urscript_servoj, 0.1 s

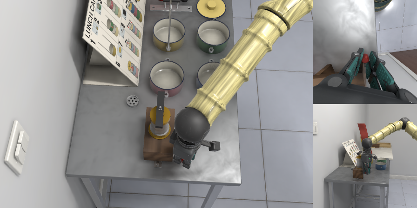R joints 134 43 46 116 -66 -69 77, 655 -201 74, 1 0 -100, 36 93 0, 18. Torso joints 477. Base. Camera 700 206 1157, 5 -47 -88, -99 -12 1
servoj([2.3388, 0.7563, 0.8114, 2.0276, -1.1476, -1.2013, 1.3511])
rq_move(214)
set_torso([0.477])
set_base([0.000, 0.000, 0.0000])

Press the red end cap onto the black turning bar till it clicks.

servoj([2.3934, 0.7559, 0.8454, 1.9965, -1.0806, -1.2798, 1.3200])
rq_move(255)
set_base([0.000, 0.000, -0.0001])
